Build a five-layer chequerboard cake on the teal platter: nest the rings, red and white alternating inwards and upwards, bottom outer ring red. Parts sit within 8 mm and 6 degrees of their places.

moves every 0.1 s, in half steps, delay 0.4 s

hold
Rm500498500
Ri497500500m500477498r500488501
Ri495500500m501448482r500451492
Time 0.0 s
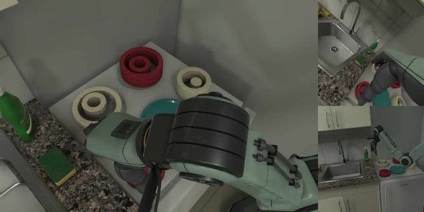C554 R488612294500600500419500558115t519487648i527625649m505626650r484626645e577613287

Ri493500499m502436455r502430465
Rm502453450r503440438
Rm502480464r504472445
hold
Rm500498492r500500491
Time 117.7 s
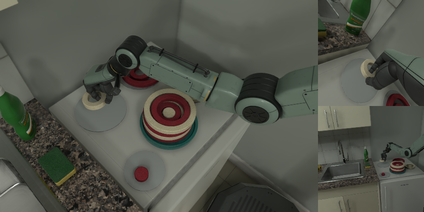C554 R462669381504600499406504534003t519541648i521575650m509552581r487549571e567617339

R591470481499500494500
R596478480497500495500
R596486480497502495500
R595494479496502493500
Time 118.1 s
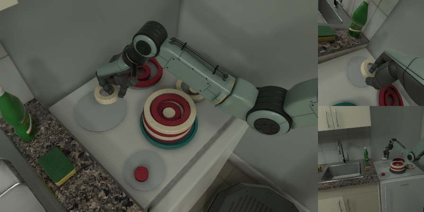C554 R477658377506600498406506535003t519542648i521575650m509552580r487550571e577626336

R596502478
R593506480497502495500
R583510482
R571512486497500495500
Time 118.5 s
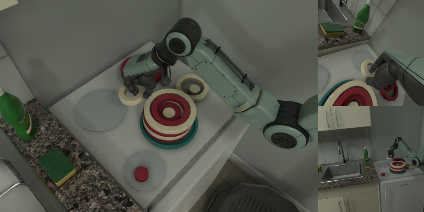C554 R499654372508600497407509536003t519542648i521575650m509552580r487550571e591634331

R557514489
R542512490
R526508494
R514504497501500497500
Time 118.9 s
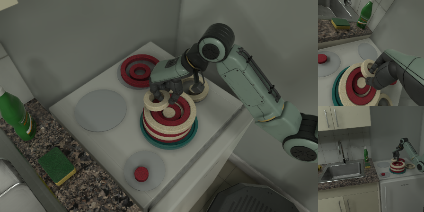C554 R517656368510599496408511536003t519542648i521575650m509552580r487550571e604639326

R506502499
hold
hold
R502508499502500499500
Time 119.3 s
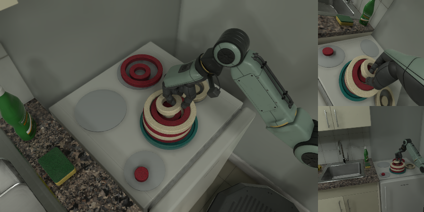C554 R524658367511599496408512537003t519542648i521575650m509552580r487550571e609641323

R505516497504500498500t501502499m500501499r500501499
R505522497t500501500i500499500m500500499r500501500
R503522501t500499500i500501500m500499500r500499500
R501514502m500499501r500499501
R500506500t500499500i500501500
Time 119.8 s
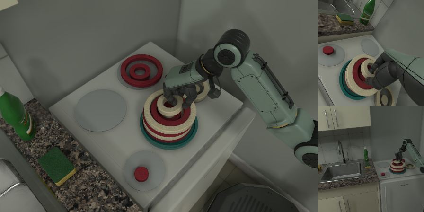C554 R525659367512599497408513537003t519542648i521575650m509552580r487550571e610641322

R500504500t500499500i500501500
Rt500497500i499503500
Rt500494500i499503500m500500502r500500502
Rt500494500m499501504r500499505
